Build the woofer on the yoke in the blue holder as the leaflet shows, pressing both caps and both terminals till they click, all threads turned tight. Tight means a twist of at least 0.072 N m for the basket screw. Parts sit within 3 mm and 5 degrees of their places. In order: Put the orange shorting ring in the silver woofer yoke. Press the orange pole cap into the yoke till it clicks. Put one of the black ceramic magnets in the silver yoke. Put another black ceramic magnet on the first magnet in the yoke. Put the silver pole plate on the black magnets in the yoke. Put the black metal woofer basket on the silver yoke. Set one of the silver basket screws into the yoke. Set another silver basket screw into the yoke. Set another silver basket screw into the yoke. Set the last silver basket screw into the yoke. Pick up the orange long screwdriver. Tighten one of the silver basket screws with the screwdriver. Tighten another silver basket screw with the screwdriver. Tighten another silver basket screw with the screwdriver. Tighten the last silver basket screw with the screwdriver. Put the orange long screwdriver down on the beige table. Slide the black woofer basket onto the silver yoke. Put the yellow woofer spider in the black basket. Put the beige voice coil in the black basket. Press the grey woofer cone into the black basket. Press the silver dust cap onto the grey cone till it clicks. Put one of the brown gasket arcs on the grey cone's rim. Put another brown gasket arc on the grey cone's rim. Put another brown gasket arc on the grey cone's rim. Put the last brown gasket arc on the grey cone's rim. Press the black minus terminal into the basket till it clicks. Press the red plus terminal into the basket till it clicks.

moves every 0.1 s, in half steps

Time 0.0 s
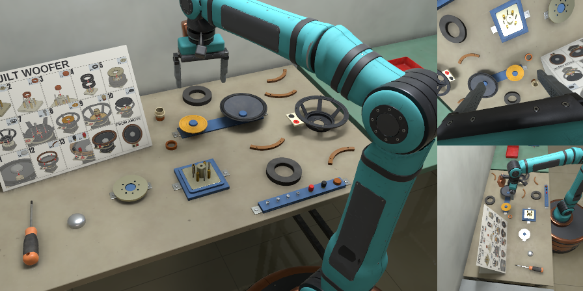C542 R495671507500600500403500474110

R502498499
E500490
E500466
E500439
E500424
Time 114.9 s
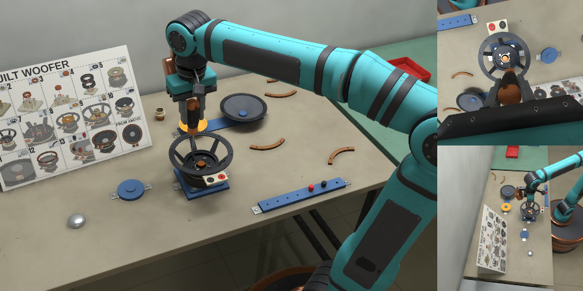C542 R491676473501600500407501464033

R503502499501630498500
R502502500500630500500
R502502500500630500500
R502502500500630500500
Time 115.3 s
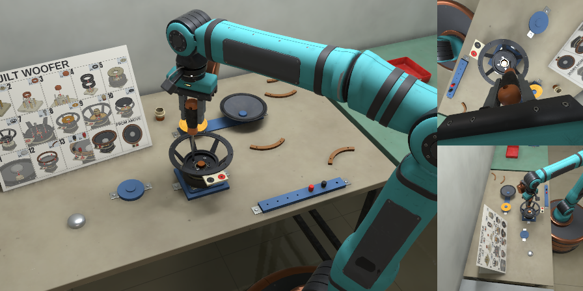C542 R491676473501600499410501544033

R502502499500630500500
R503502498500630500500
R503502497500630500500
R504502497500628500500
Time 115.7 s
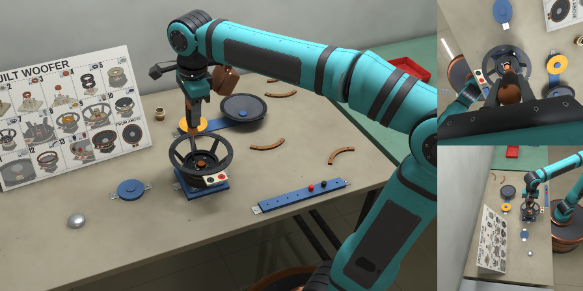C542 R491676473500600499472501596033

R502502499500624500500
R502496498500588500500
R502490500500540500500
R500488500500472500500
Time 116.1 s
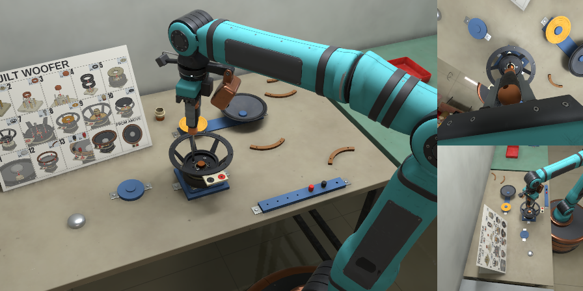C542 R491676473500600499528501596033

R500490500500418500500
R500496498500384500500
R500498498500374500500
R500498498500374500500
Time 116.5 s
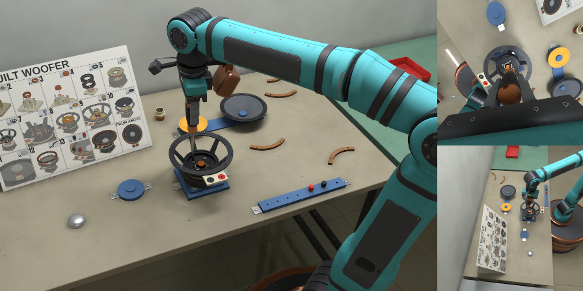C542 R491675473500600499466502594033

R501498498502374501500
R501498498502374501500
R501496499501372501500
R500496497500372500500
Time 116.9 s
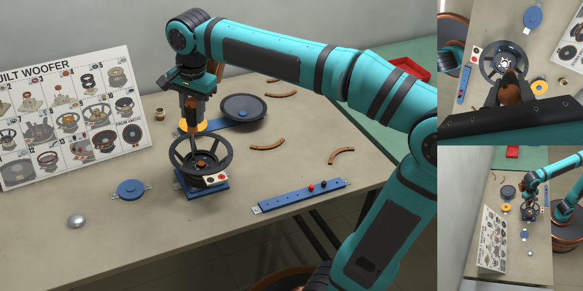C542 R491675473501600500408501540033

R499498498500372500500
R500498498500374500500
R502498496500374500500
R503496497500372500500
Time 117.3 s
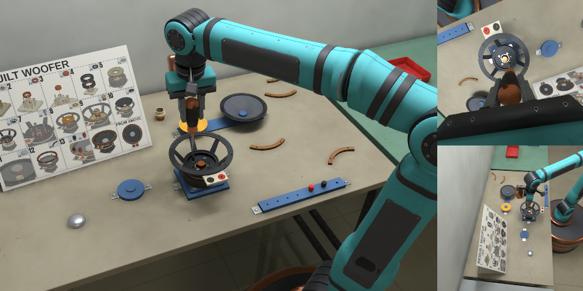C542 R490675473502600501408502460033

R502496496499372502500
R502498497499372502500
R503498497500374500500
R502498496500374500500
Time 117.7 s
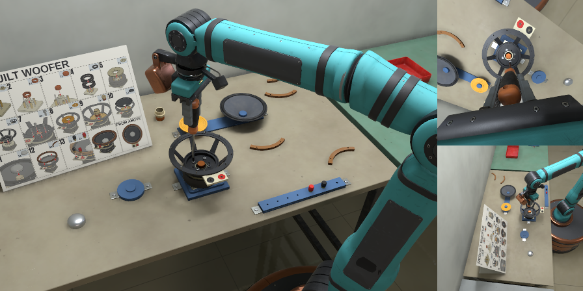C542 R491675472500600501468501405033

R503496497500372500500
R504498498500372500500
R504496498500372500500
R502498499500374500500
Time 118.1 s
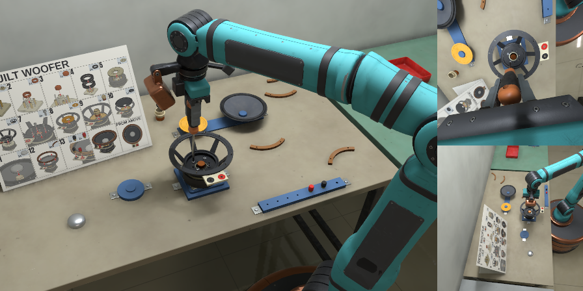C542 R491675472500600501538501408033

R503496499498372499500
R503498500498376499500
R502502499500410500500
R502510499500454500500
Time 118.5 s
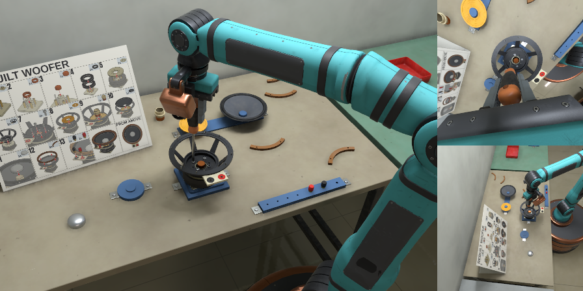C542 R491675472499600500595501469033

hold
R502504499
hold
hold
R501502498502546499500
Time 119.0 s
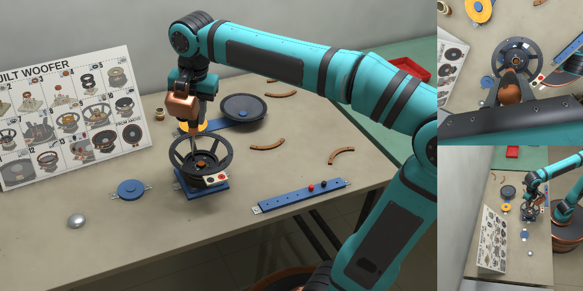C542 R491676472499600500597501475033

R501504498502592499500
R501504497500622500500
R502504499500628500500
R502504499500630500500
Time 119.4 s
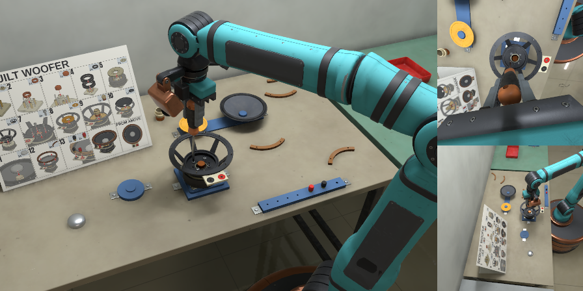C542 R491676472499600501561501421033

R501504498501630498500
R501504498501630498500
R500504498500630498500
R500504498500630498500
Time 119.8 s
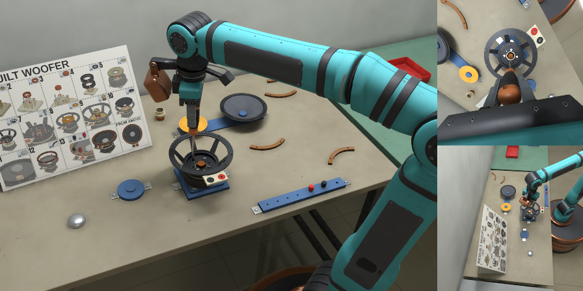C542 R491676472500600501483501401033

R500504500500630498500
R500504500500628500500
R500504500500628500500
R501504499500630500500
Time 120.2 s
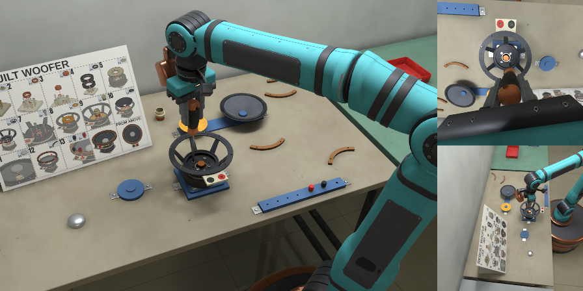C542 R491676473501600500416501445033

R501504498500630500500
R500504500500630500500
R500504500500630498500
R502504500500630498500
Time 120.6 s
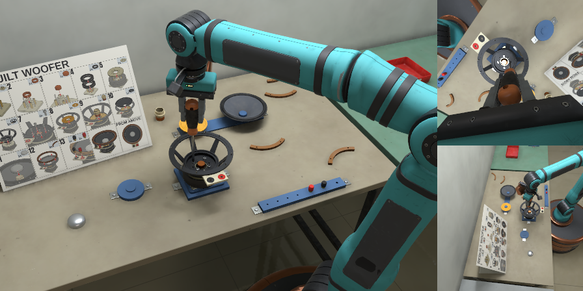C542 R491676473501600499403501525033

R502504500500630500500
R504504498500630500500
R502504499500630500500
R503504500500630500500
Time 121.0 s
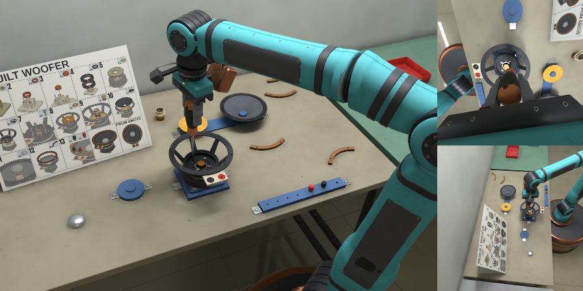C542 R491676473500600499452501588033

R503504499500630500500
R502502499500624500500
R502498498500588500500
R502492498500540500500
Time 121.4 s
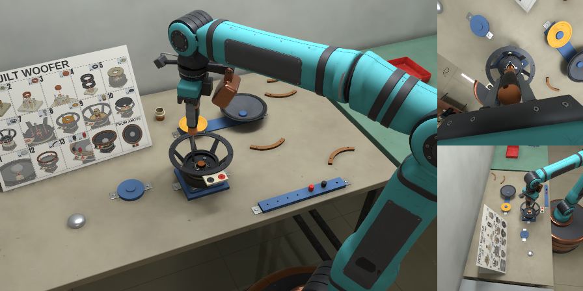C542 R491676473500600499525501597033

R502490500500472500500
R500490500500418500500
R500494500500384500500
R500498498500374500500
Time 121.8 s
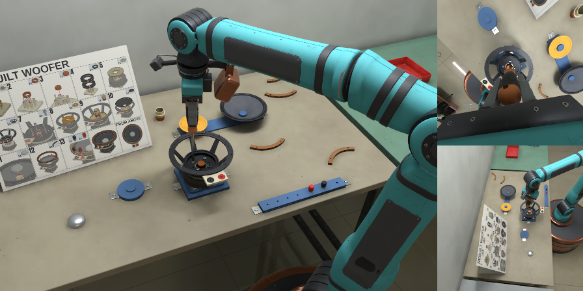C542 R491675473500600498487502599033

R501498496502372500500
R499498496502374501500
R499496497502374501500
R500496497500374500500
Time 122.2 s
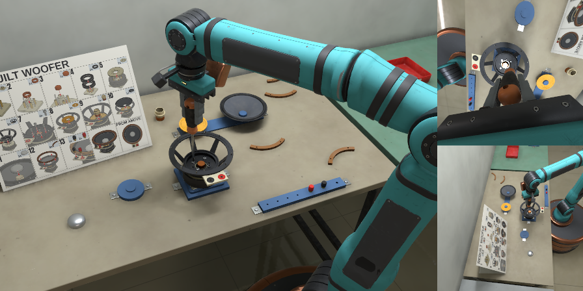C542 R491675473501600499418501558033

R500496497500372500500
R501498497500372500500
R502498498500372502500
R502498496500374502500
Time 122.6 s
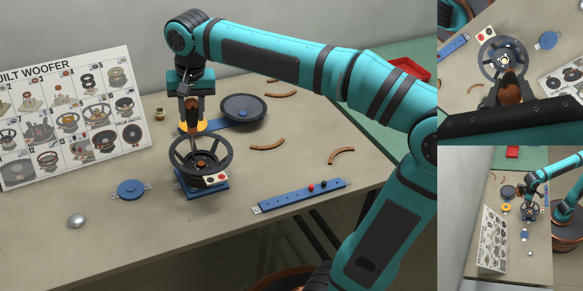C542 R490675473501600500402501479033

R503496497500374500500
R503496497500372500500
R504498498500372500500
R503498497500372500500
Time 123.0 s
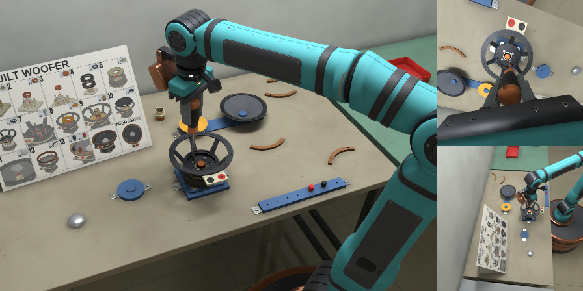C542 R491675472501600501449501414033

R503498498500374500500
R504496499500372500500
R504496498498372500500
R504498498498372500500
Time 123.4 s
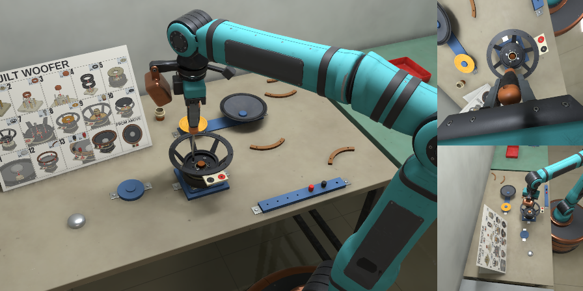C542 R491675472500600501519501402033

R502498499500374500500
R503498499500374500500
R503496500500376500500
R503502500500410500500
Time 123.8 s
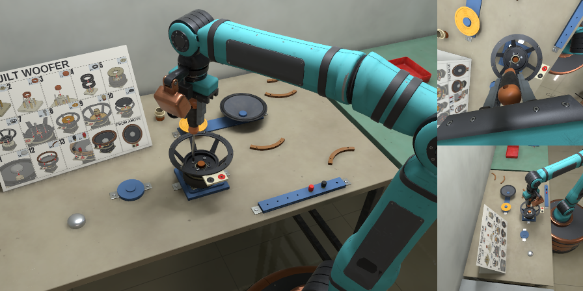C542 R491675472499600500589501455033

R502508499500454500500
R501510497
hold
hold
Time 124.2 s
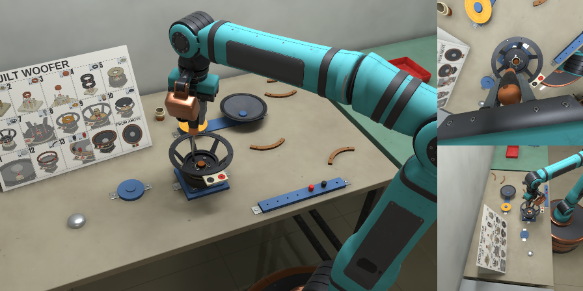C542 R491676472499600501597501474033

R502502499500542500500
R502502499500584500500
R502502499500612500500
R501502497500618500500
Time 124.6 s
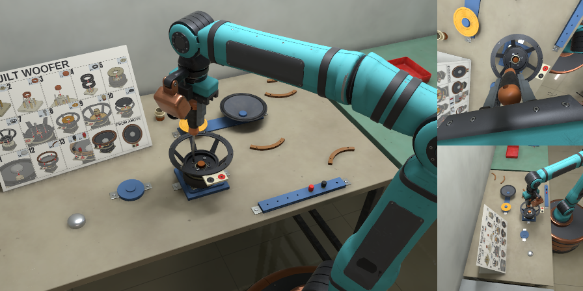C542 R491676472499600500578501437033

R500502497502618499500
R500502497501620498500
R501502498501620498500
R501502498500618500500
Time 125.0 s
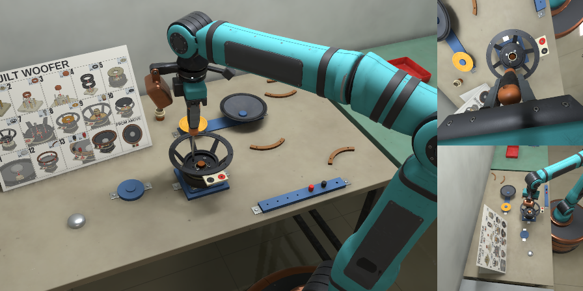C542 R491676472500600501514501401033

R502502498500602500500
R502502498500584500500
R502502498500574498500
R501502497499568498500
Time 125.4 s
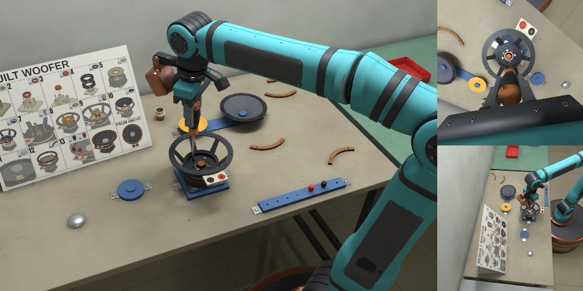C542 R491676472500600501458501409033

R501502497499554498500
R501502497499538498500
R500502497499530498500
R500502497500526500500
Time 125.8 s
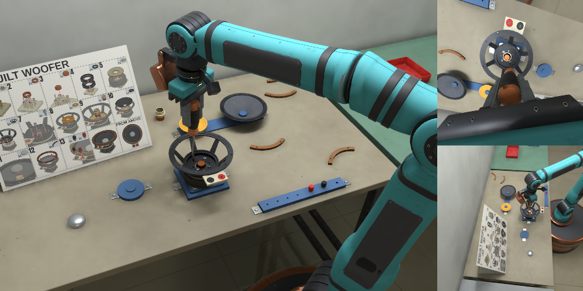C542 R491676472501600501437501422033

R502502499500526500500
R501502499500526500500
R501502499499526499500
R501502499500526500500
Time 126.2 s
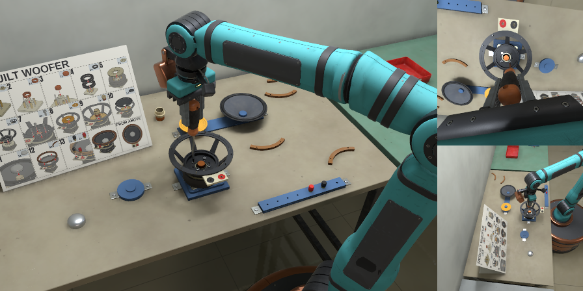C542 R491676472501600500425501434033

R501502498500526500500
R501502498500526500500
R501502498500526500500
R501502498500526500500
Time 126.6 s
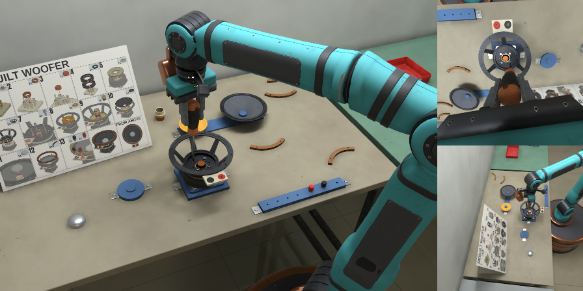C542 R491676472501600500416501445033

R501502498500526500500
R501502498500526500500
R501502498500526500500
R501502498500526500500
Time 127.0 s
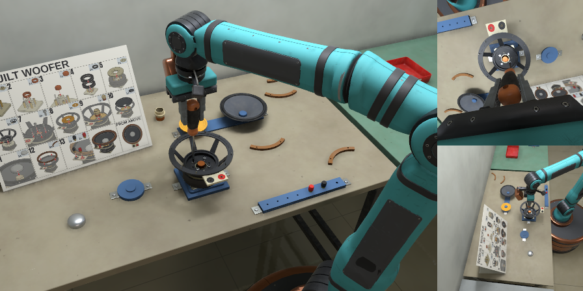C542 R491676472501600500409501458033

R501502498500526500500
R501498498500494500500
hold
hold
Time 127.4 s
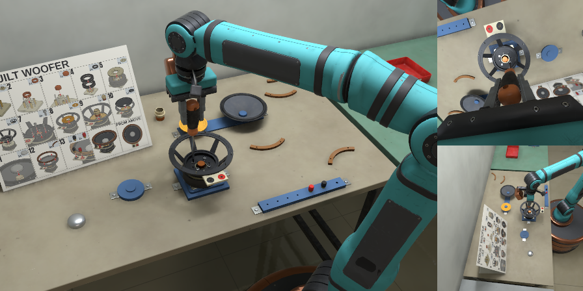C542 R491676472501600500409501459033

hold
hold
R503488499
R503480499500494500500
R500478500498456499500
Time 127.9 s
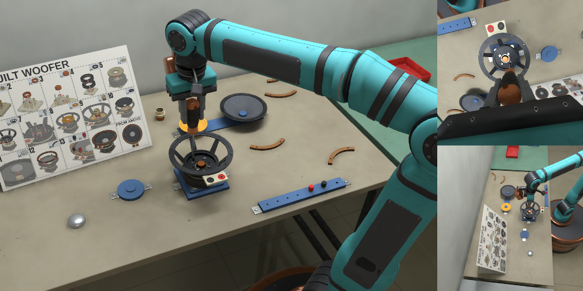C542 R491675473501600500409501458033

R499484502496414498500
R502490501496386500500
R505490497497376500500
R514492491498374501500
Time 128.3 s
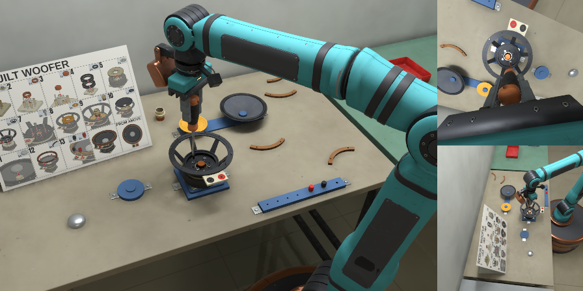C542 R491673473502600499453500412033

R518494488500374500500
R525496486500374500500
R529498486500374500500
R534498484500372500500
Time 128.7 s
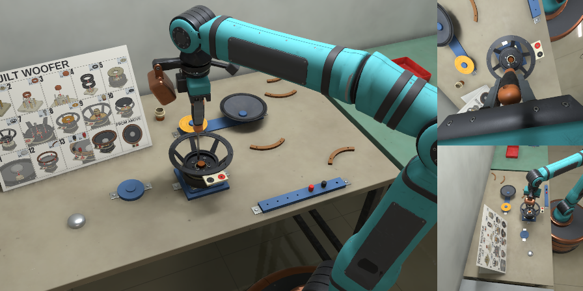C542 R494672471502600501532500405033

R535498484500372500500
R531496486500374500500
R526498489500378500500
R521498492499380498500
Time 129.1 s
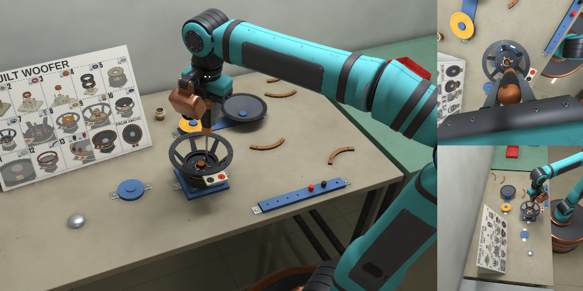C542 R500672468500600502591501458033

R515498495499378498500
R510502498500376500500
R506506498500376500500
R504506499500406500500
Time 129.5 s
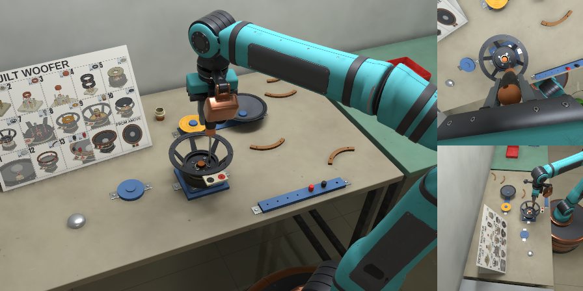C542 R502673468499600501594501535033

R503502499500450500500
hold
hold
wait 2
R499500497
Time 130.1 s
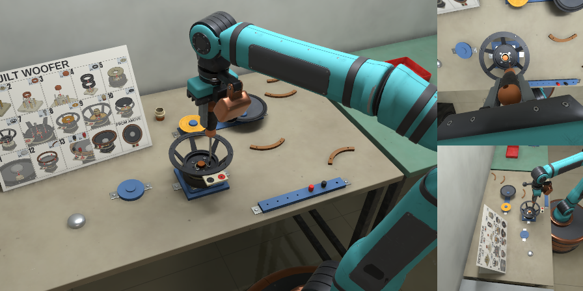C542 R502674468499600501584501555033

R499504497502500501500
R501508498
R501508498
R501508498
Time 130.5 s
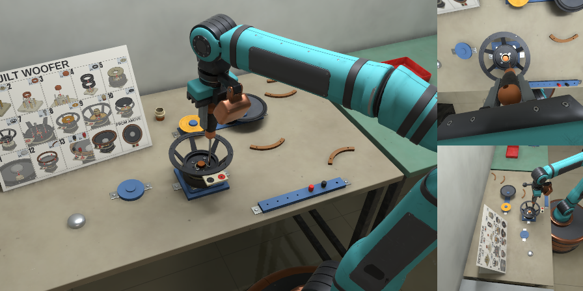C542 R502675468498600502584501555033

R501506498
R501498498
hold
hold
hold
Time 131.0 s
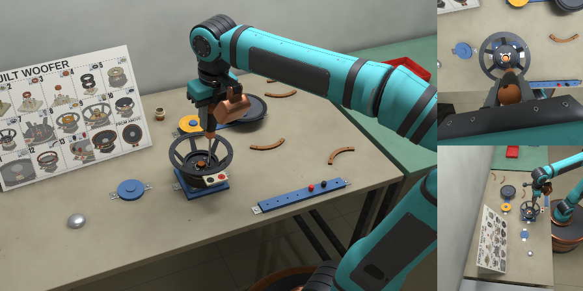C542 R502675468498600502584501555033

hold
hold
R501500498500544500500
R499502497500590500500
R499502497501620498500
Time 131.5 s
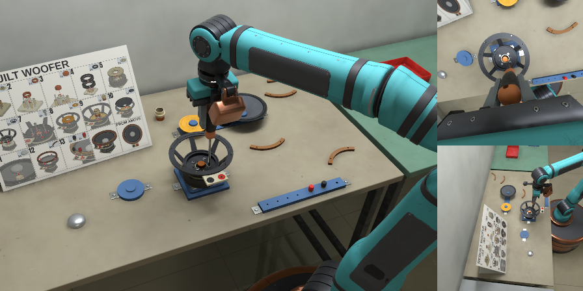C542 R502675468498600502595501532033

R498502499501626498500
R498502500500628500500
R498502500500628500500
R500502500500628500500
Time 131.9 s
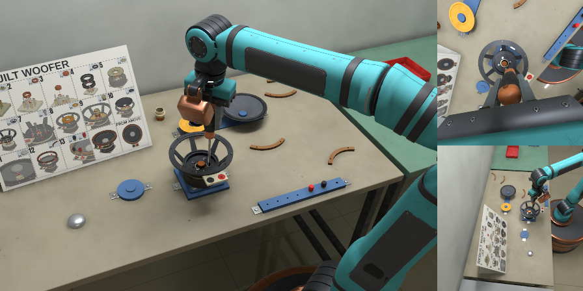C542 R501675468501600502588500453033

R500502500500628500500
R500502500500628500500
R500504500500628500500
R502504501500626500500
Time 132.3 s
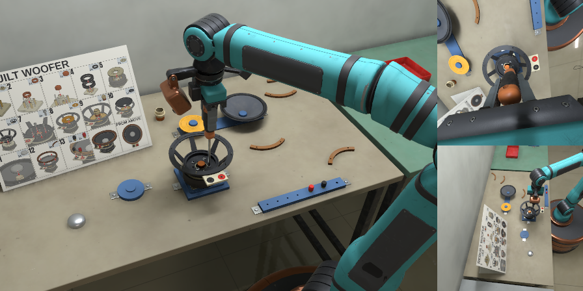C542 R501675468502600500526500403033

R502502501500626500500
R502502502500628500500
R502502502502628498500
R503502501501628497500
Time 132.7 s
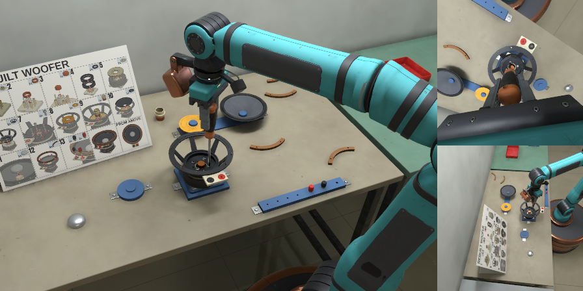C542 R501675469502600498447499415033

R504502500502628499500
R506502500501628499500
R506502499501628498500
R504502500501628498500
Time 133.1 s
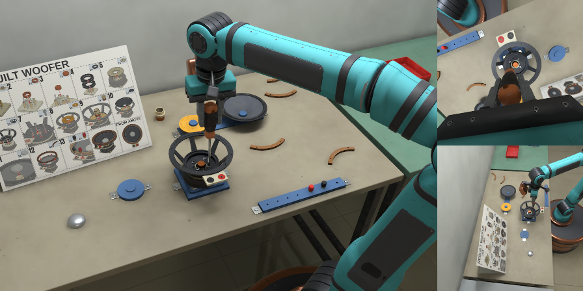C542 R502675469500600498402499481033

R504502499500628498500
R504502498500626498500
R503502497500626498500
R505502496499628498500
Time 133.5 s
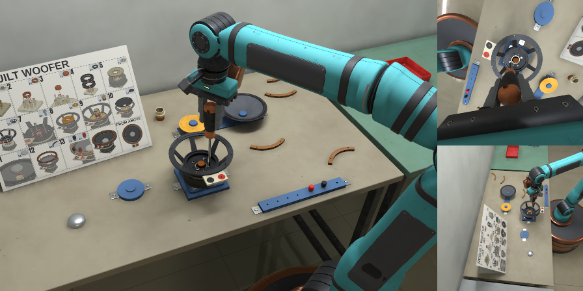C542 R502675469498600498419500558033

R505502496499628498500
R504504496501628499500
R503502495499628497500
R501502496499626497500
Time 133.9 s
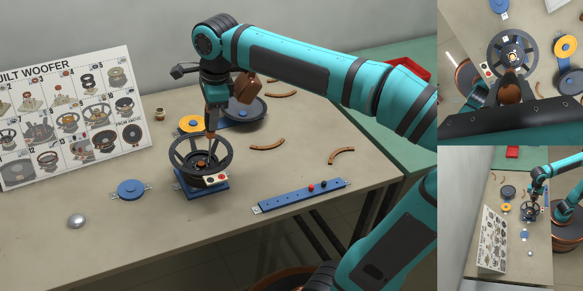C542 R502675468497600500488500599033

R500498496500594498500
R502492498500548498500
R502490500500486500500
R502490499500430500500
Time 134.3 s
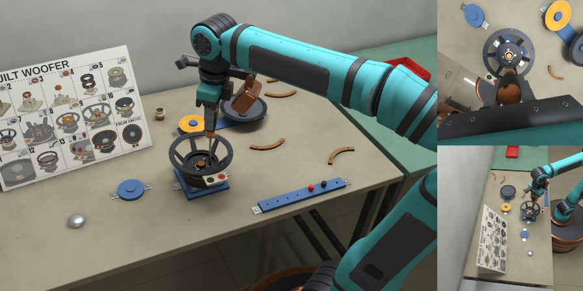C542 R502675468498600500524500597033

R502494500500394500500
R500496500500378500500
R500498502500374500500
R499498502502374501500
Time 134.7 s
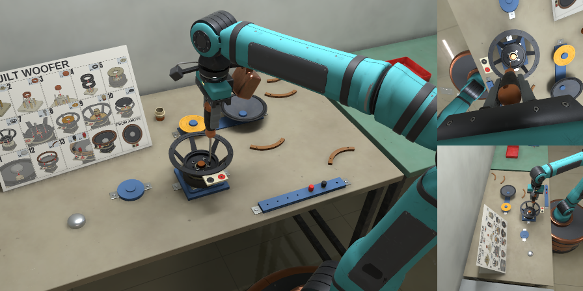C542 R502674469498600498453501588033

R500498500502374501500
R498498499502372501500
R499498498500372500500
R497498499500372500500
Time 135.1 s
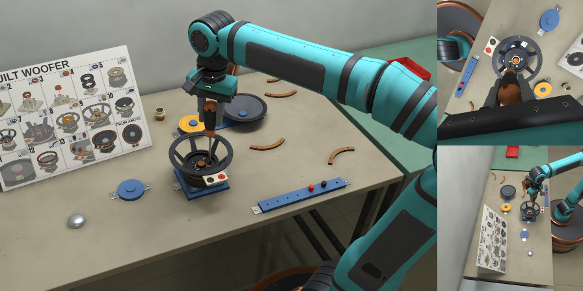C542 R502674469500600498403500526033

R498498499500374500500
R498496498500374500500
R499496496500374500500
R500498496499372502500
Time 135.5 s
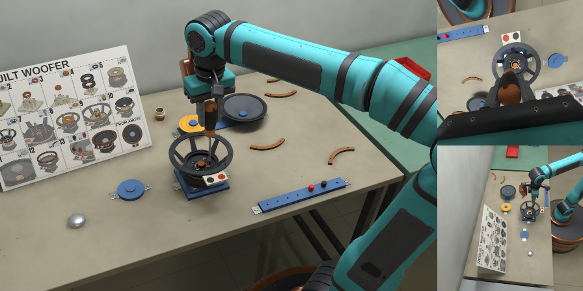C542 R501674469502600498415501447033

R500498496499372502500
R500498497499372501500
R499498496500374500500
R500498496500374500500
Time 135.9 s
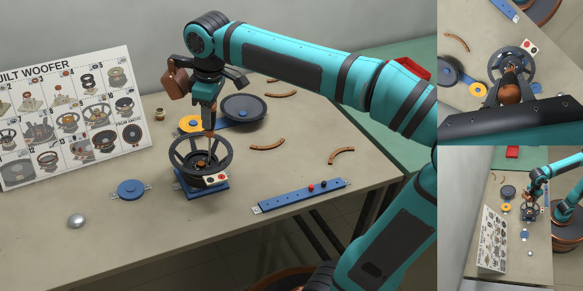C542 R501674469502600500482500402033

R501496496500372500500
R504496496500372500500
R503498495500372500500
R504498495500372500500
